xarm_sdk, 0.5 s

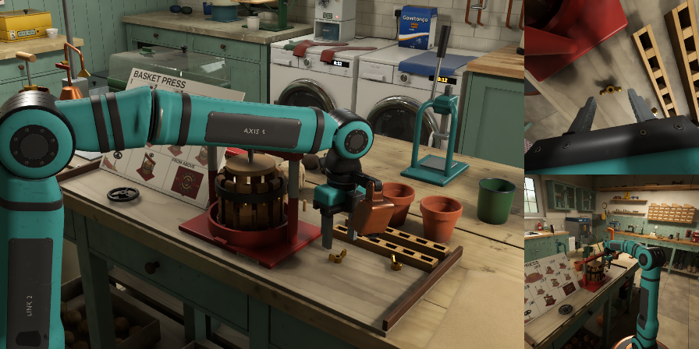R 677 -122 68, 0 0 -100, 100 9 0, 57. Camera 15 -969 660, 45 80 -39, 87 -49 0
arm.set_servo_cartesian([676.5, -121.5, 67.9, 179.9, 0.1, 95.0])
arm.set_gripper_position(438)

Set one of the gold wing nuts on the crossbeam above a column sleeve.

arm.set_servo_cartesian([676.0, -120.9, 59.3, 179.9, 0.1, 94.8])
